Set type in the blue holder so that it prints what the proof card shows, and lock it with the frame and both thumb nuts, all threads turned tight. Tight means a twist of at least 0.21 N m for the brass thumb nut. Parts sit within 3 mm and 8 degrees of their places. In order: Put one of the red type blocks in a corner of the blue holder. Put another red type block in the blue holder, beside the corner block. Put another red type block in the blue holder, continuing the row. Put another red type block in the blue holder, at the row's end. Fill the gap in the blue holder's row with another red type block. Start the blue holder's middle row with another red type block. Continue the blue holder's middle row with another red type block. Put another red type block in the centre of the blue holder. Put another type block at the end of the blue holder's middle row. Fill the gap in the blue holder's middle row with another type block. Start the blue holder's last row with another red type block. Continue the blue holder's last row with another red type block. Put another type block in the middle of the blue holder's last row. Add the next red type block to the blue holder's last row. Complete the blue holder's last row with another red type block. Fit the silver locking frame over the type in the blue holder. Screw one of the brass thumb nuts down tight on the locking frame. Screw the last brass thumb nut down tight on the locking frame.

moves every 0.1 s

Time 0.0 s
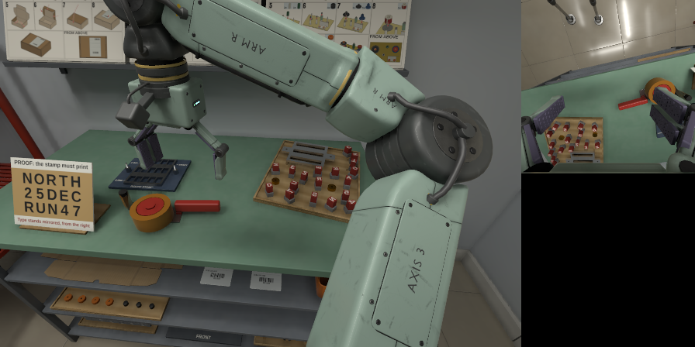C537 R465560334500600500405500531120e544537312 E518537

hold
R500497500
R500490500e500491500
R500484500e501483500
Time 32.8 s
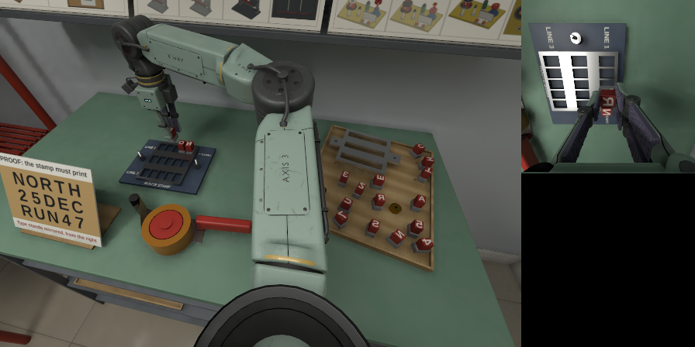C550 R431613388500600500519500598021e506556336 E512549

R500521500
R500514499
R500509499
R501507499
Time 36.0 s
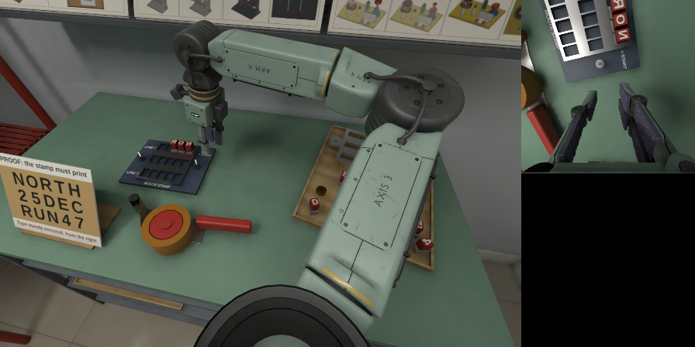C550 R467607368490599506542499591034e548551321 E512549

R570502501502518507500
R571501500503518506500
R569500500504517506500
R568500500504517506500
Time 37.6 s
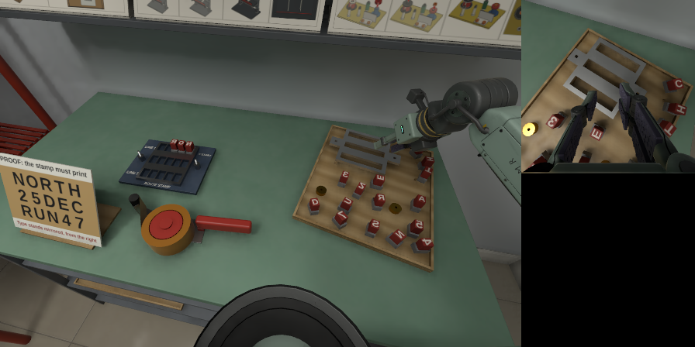C550 R584608368495584553600501509034e591570248 E512549

R567501499508518500500
R563501500507517499500
R557502500506515499500
R547505501506513499500
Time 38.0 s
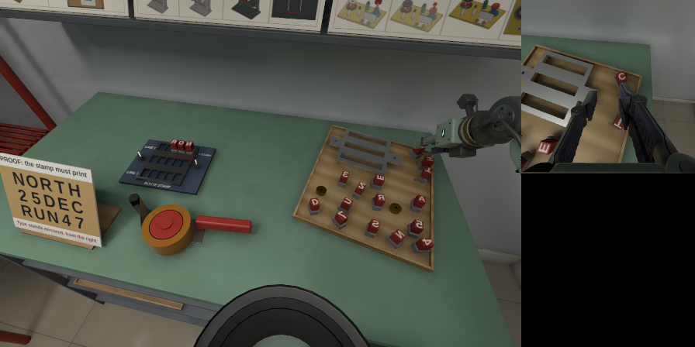C550 R609608368508579561599501486034e591574243 E512549

R534509501505510499500
R520508501503506499500
R508504500
hold
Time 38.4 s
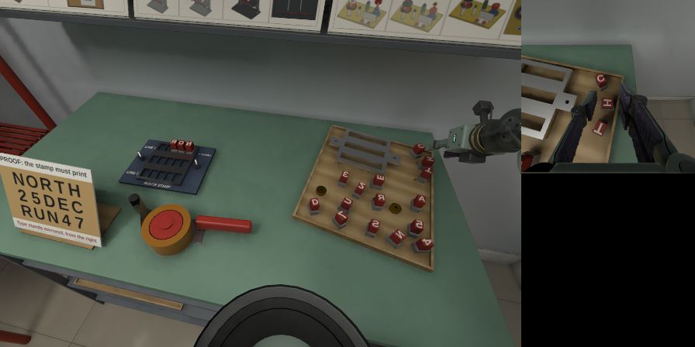C550 R617611368513577563598501479034e591577242 E512549

hold
hold
hold
R499510500500503499500
R498521499500505500500
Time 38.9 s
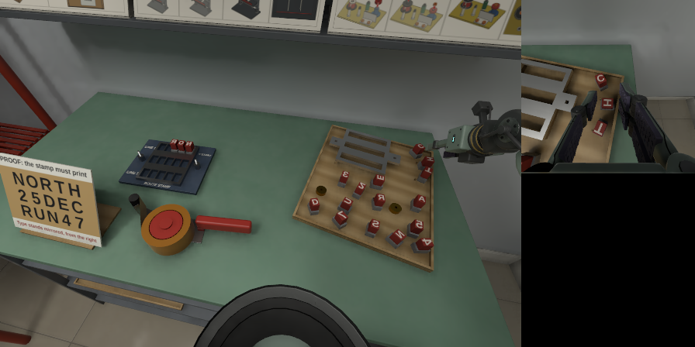C550 R617612368515576563597500478034e591577242 E512549

R499525499500504500500
R500523500
R500517500
R500512500
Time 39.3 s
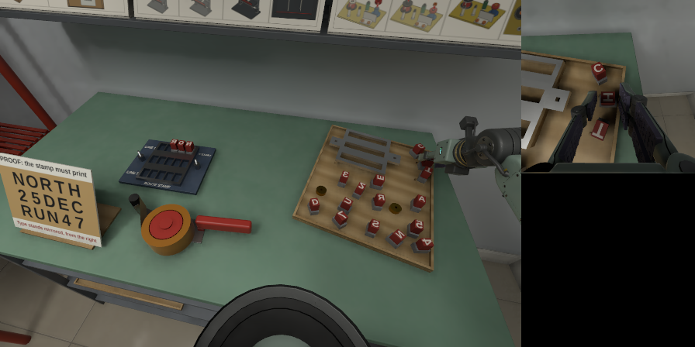C550 R617622368517576562597500474034e591581241 E512549

R500505500
hold
hold
R500500500499500500483
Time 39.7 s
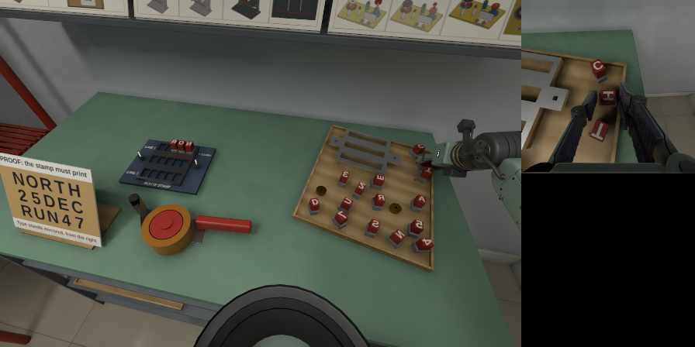C550 R617623368517576562597500474034e591582241 E512549

hold
R500500500500500500500
hold
hold
hold
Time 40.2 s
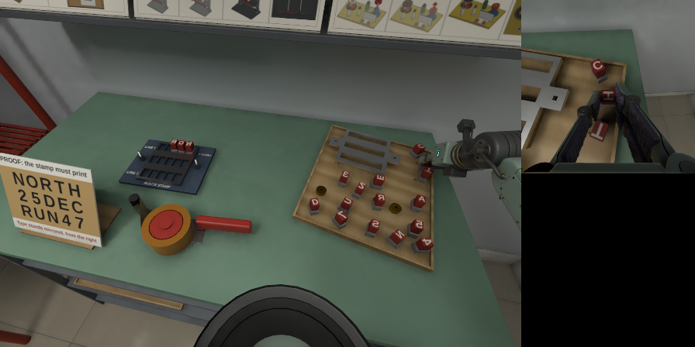C550 R617623368517577562597500474021e591582241 E512549

R500494500500500500494
R500483500
R496470500500499500500
R489461501500497500500
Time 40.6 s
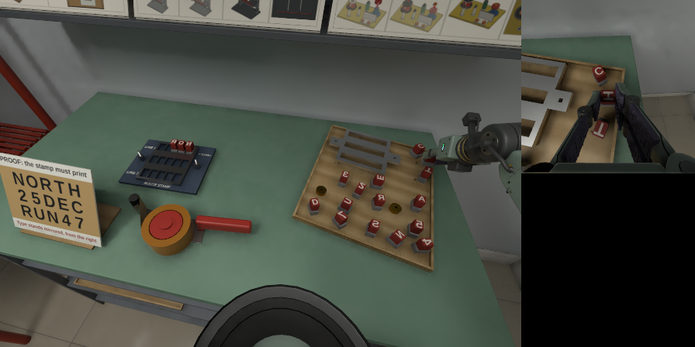C550 R616616368517577562597500474021e591578241 E512549

R473465503500493500500
R452481505500488500500
R437493507500485500500e500502501
R431499507500483501500
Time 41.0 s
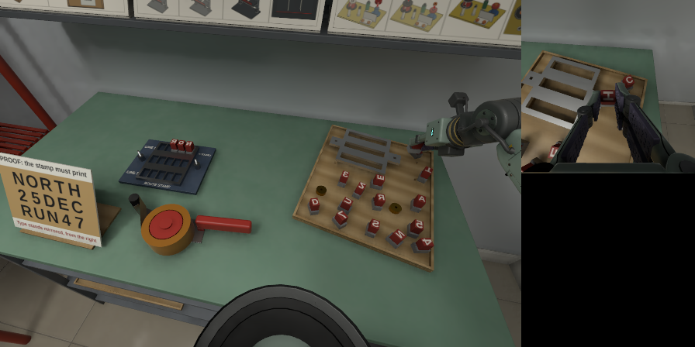C550 R598606370508576564599499489021e591574241 E512549

R431501507500483501500
R432501507500483501500
R431502507500483500500
R431501508500483501500
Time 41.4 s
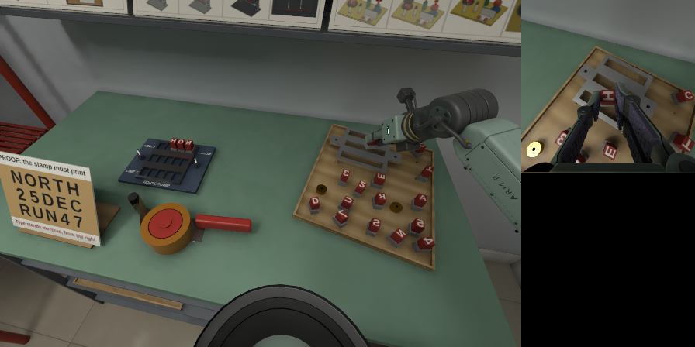C550 R570606372492577564599499513021e591574246 E512549

R431501508500482501500
R433501507500483500500
R432501507500483500500
R431500507500483500500
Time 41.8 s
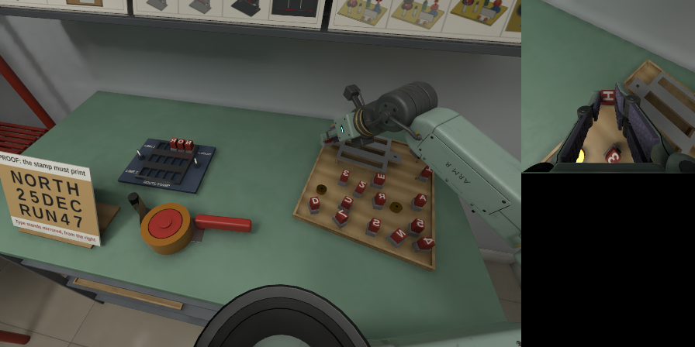C550 R540606376476577560593499538021e591574257 E512549

R433500508500483501500
R434501508500484501500
R433501508500484500500
R432501507500483500500
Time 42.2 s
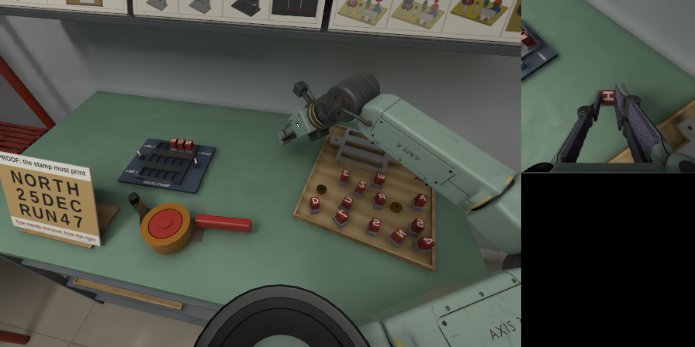C550 R512606379463577552581500559021e587573275 E512549

R431500508500483501500
R433500508500484501500
R433501508500484500500
R432501508501483500500
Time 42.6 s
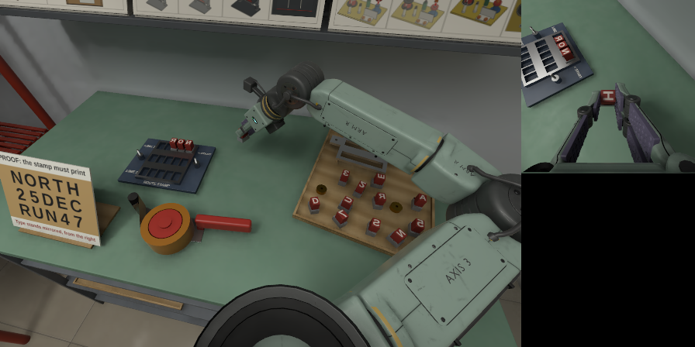C550 R482607382451577541564500577021e577573296 E512549

R433500508501484500500
R433500508500484501500
R432500508500484501500
R432501509501483501500
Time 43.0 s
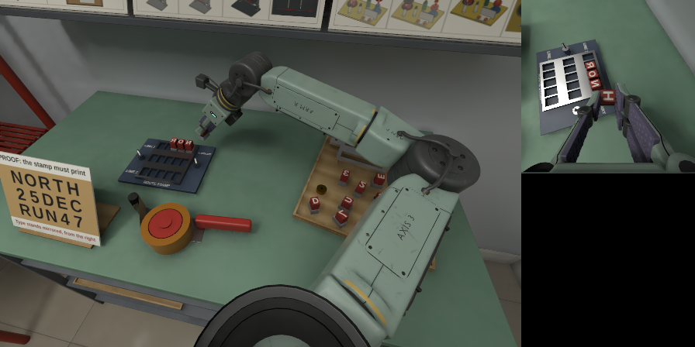C550 R454607385442577527544501590021e561573316 E512549

R434500509501484500500
R440501508500486500500
R451501506501489501500
R462502505501491501500
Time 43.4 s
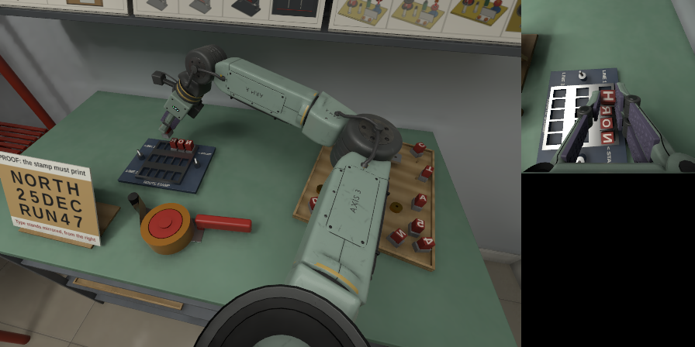C550 R428608388438577514523501597021e541575330 E512549

R477501504501495500500
R491501502500498500500
hold
hold
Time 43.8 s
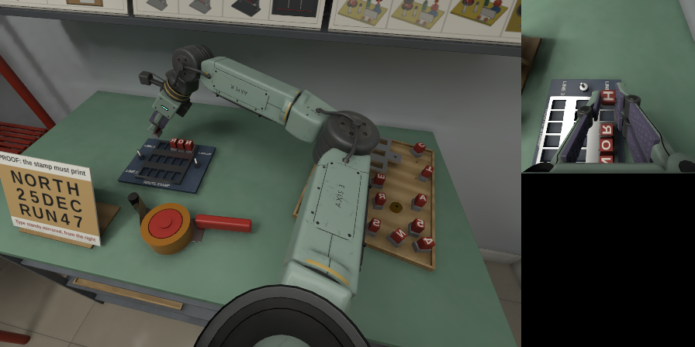C550 R422608389437577512518500598021e535576332 E512549

hold
hold
R499510499
R499520498
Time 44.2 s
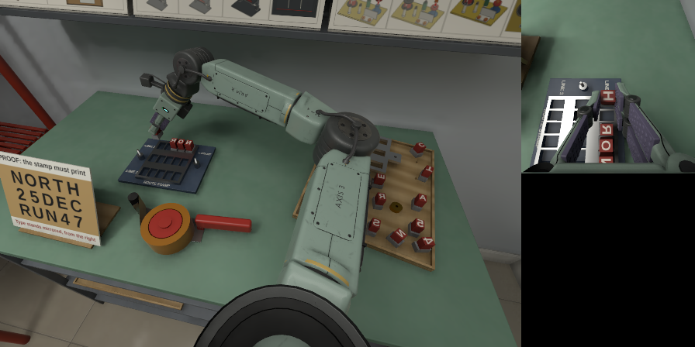C550 R422611389437577512518500598021e535576333 E512549

R499523499
R500519500
R500513500
R500510499
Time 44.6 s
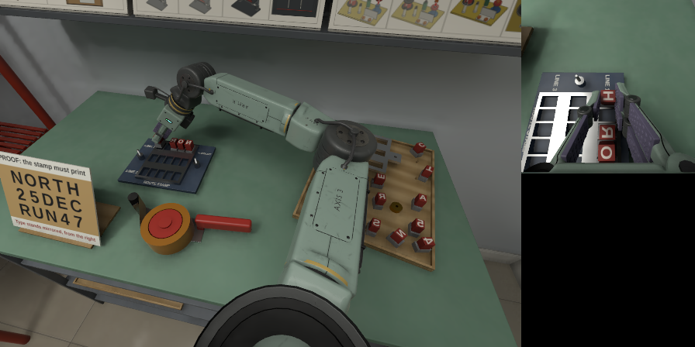C550 R422618389437577512518500598021e535580332 E512549

R500508500
R500507500
hold
hold
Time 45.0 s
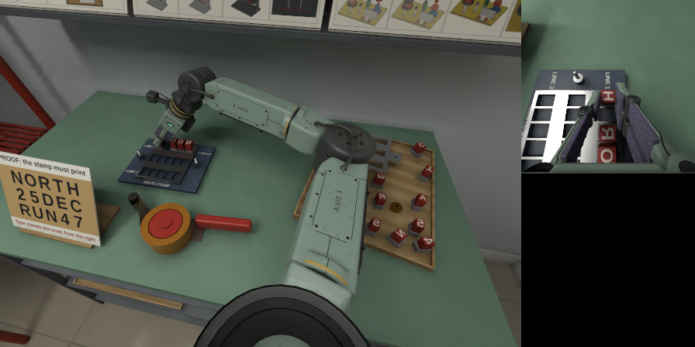C550 R422620389437577512518500598021e536582332 E512549

hold
R500500500500500500513
hold
hold
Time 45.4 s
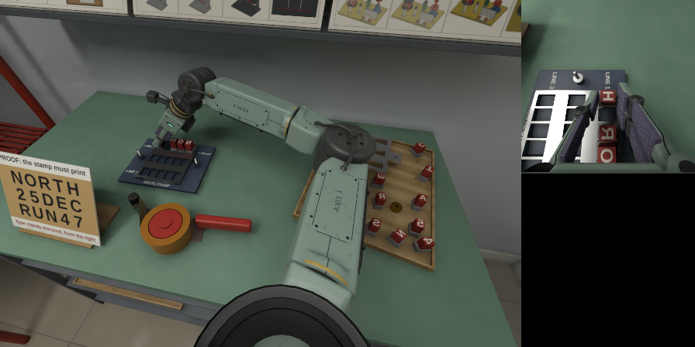C550 R422620389437577512518500598032e536582332 E512549

hold
hold
hold
R500494500
R500484500
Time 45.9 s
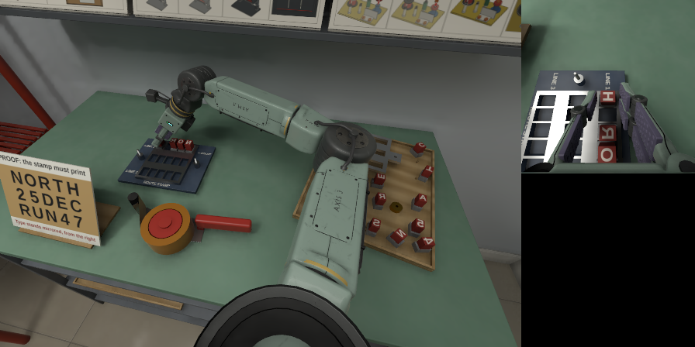C550 R422619389437577512519500598034e536581332 E512549

R508474499
R521469497500501499500
R538474494500503498500
R553484492500504497500
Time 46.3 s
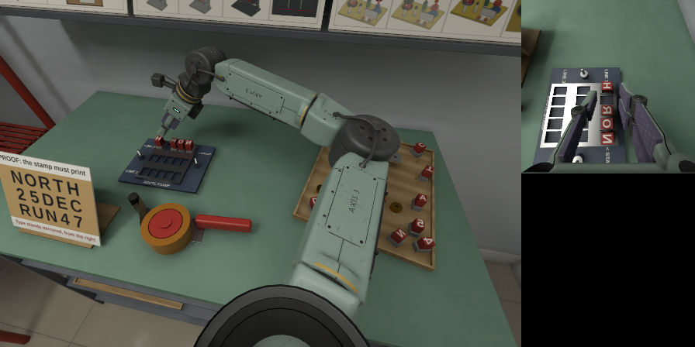C550 R433608387439578514521499598034e542575329 E512549

R564495490499504497500
R566499490498504497500
R567501490498504496500
R566501489498504496500
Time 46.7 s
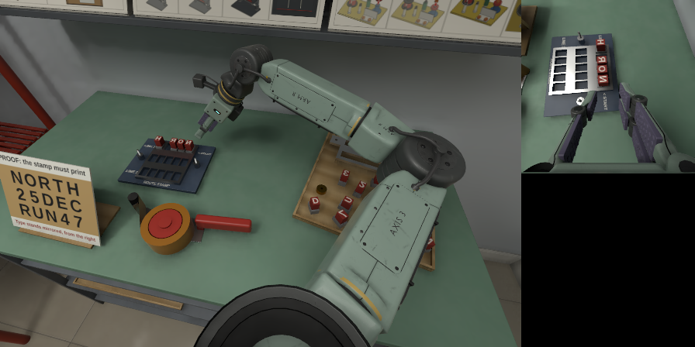C550 R460607383443581517528499596034e561574316 E512549

R566501489498504496500
R568501489498504496500
R565501490498504497500
R565501490499504497500
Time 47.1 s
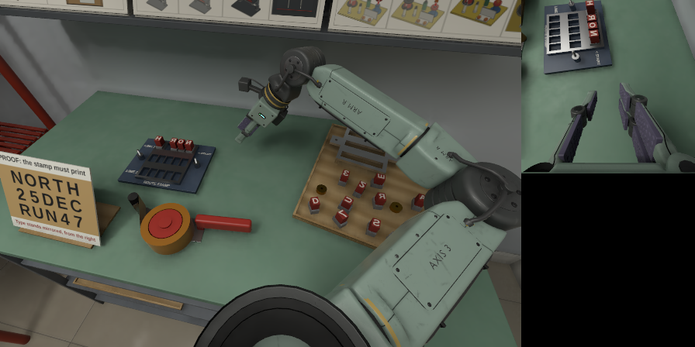C550 R489607378448584519534500594034e575575300 E512549

R565501490499504496500
R566501490498504496500
R566501490498504496500
R567501490498504497500
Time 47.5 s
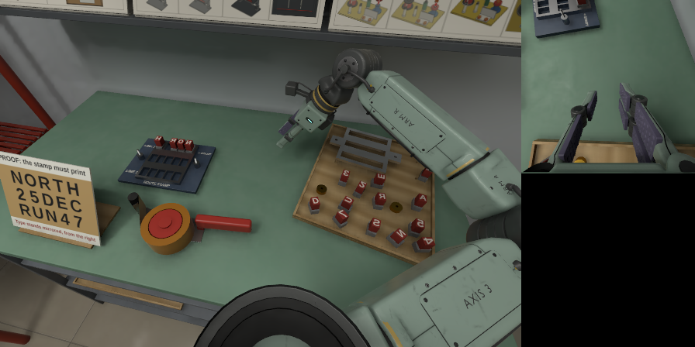C550 R514607374453586520539499592034e584575284 E512549

R565500490498504497500
R567500490498505496500
R567501490498505496500
R566501490498504496500
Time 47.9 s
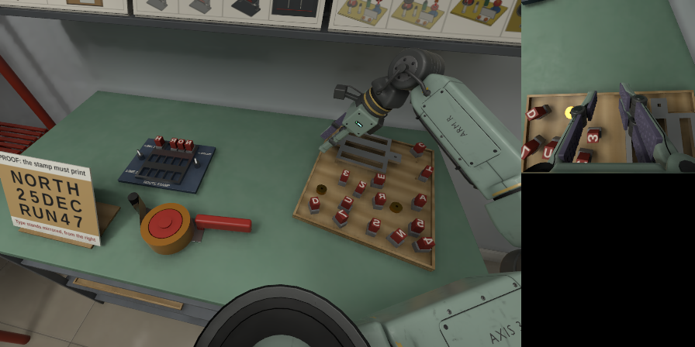C550 R545607370459589521546500589034e588575272 E512549

R565501490498504497500
R566500490498504496500
R567500490498505496500
R565501490498505496500
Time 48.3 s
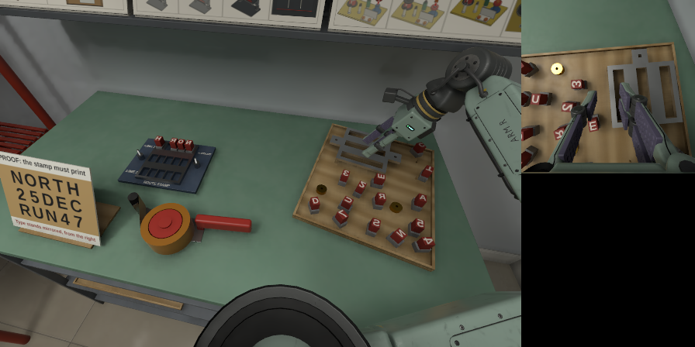C550 R573607365464591522551500586034e589574265 E512549

R567501490498505496500
R566501490498504496500
R561501491498504497500
R557503492498504497500
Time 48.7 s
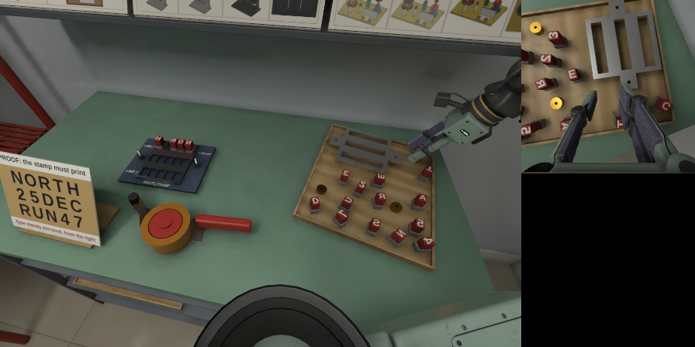C550 R600608361469593521557500582034e589571265 E512549

R547505494498503497500
R535508495498502497500
R520508498
R508505500500501499500
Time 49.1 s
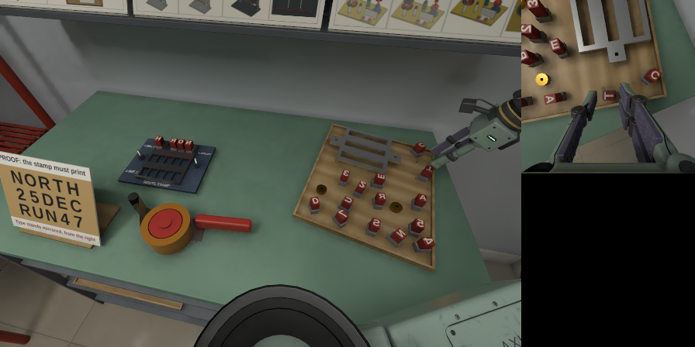C550 R612610359472594520558501581034e589571268 E512549

hold
hold
R499500500500500499500
hold
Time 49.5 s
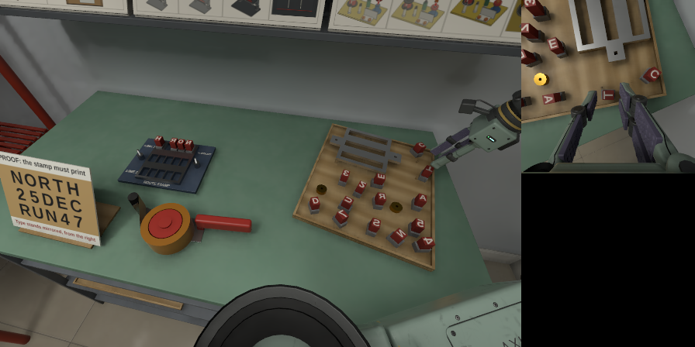C550 R612611359472594520559500581034e589571268 E512549

hold
R500510501
R500520501500499500500
R500525500
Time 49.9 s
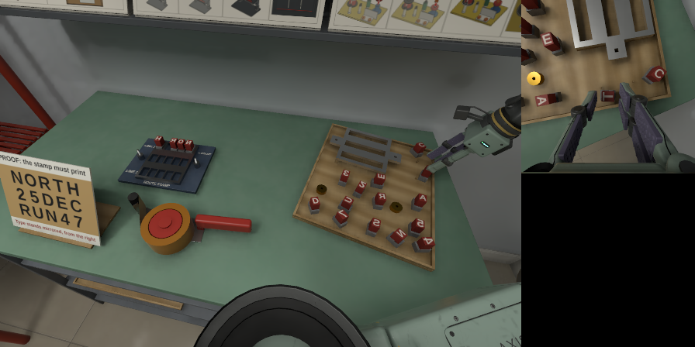C550 R612616359472594520558500581034e589573268 E512549

R500522500
R500516500
R500510500
R500505500
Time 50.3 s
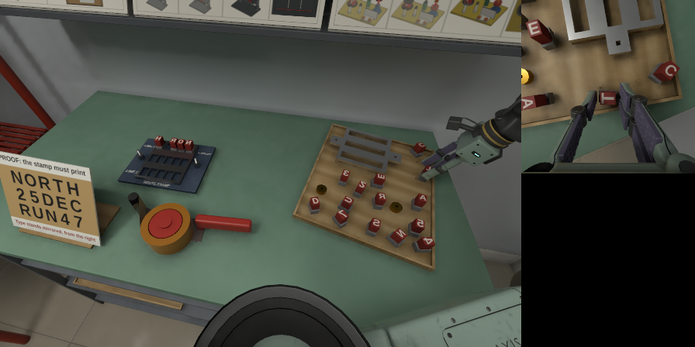C550 R612622359472594520558500581034e589577267 E512549

R500502500
R500500500
hold
R500500500500500500483
hold
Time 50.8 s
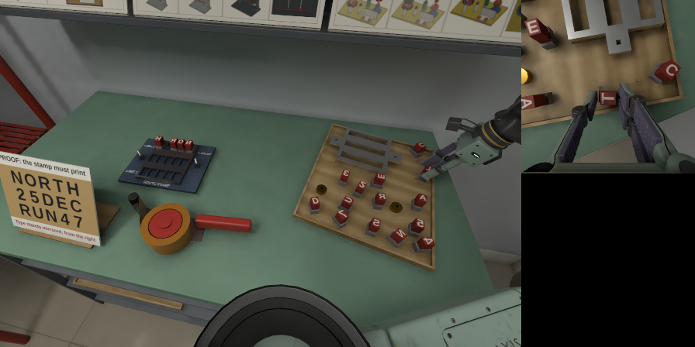C550 R612622359472594520558500581029e589577267 E512549

hold
hold
hold
hold
R500498500500500500494
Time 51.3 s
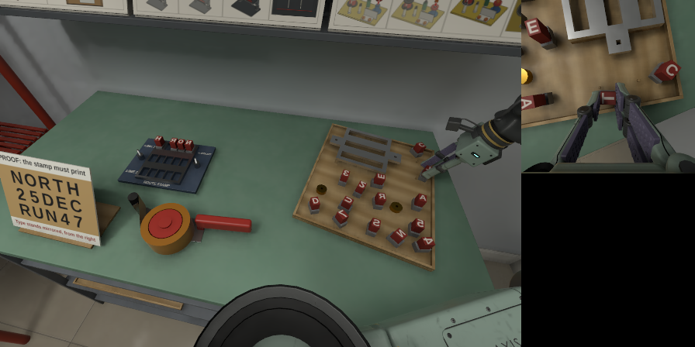C550 R612622359472594520558500581021e589577267 E512549

R500491500
R500481500
R500469500
R497464498
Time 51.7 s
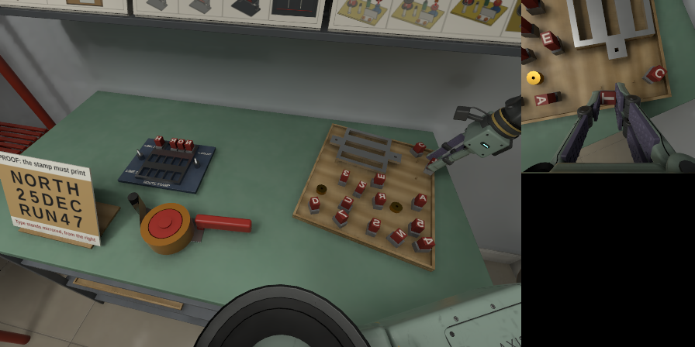C550 R612613359473594520558500581021e589573268 E512549

R482476490
R468496483
R470516484
R482527490
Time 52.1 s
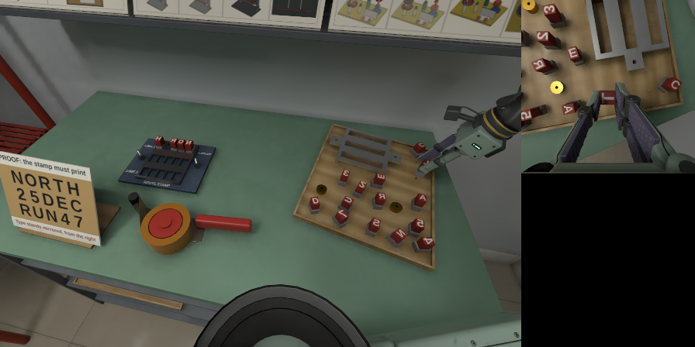C550 R602613354473594520558499581021e590572258 E512549

R492530496
R497525499
R499516500
R500509500
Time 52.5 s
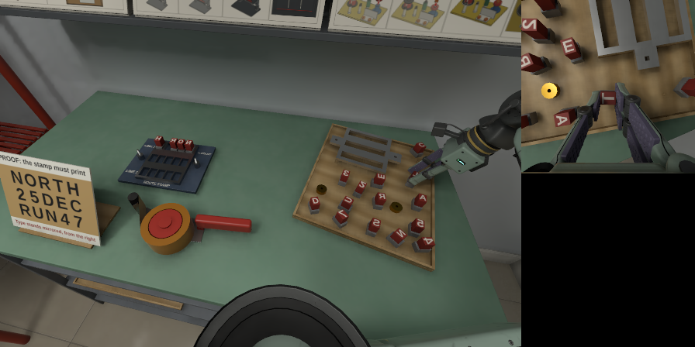C550 R601622353472594520558500581021e591578256 E512549

hold
R500501500
hold
hold
R500500500500500500510
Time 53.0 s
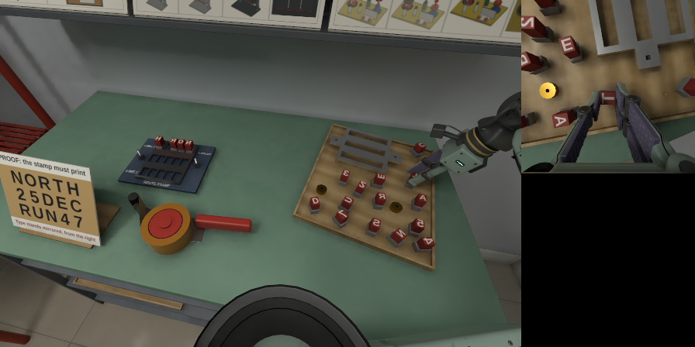C550 R601622353472594520558500581021e591578256 E512549

hold
hold
hold
R500500500499500499500
